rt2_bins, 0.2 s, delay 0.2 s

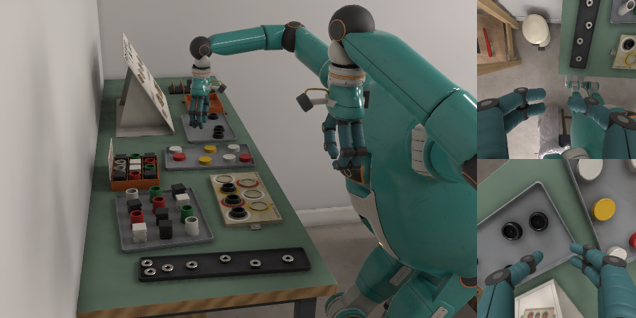R 457 -520 64, 2 1 -100, 47 88 1, 40, tips 0 -29 146, 12 28 147, -12 28 147. L 320 301 267, 0 0 -100, 0 -100 0, 29, tips 0 23 129, 12 -22 131, -12 -22 131. Base. Camera 665 1118 651, -18 -90 -40, -98 19 2

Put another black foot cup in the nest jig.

0 130 92 124 128 128 128 173 128 128 128 128 128 128 128 128 128 128 128 128 128 128 128 198 128 128 128 128 128 128 128 128 128 128 128 128
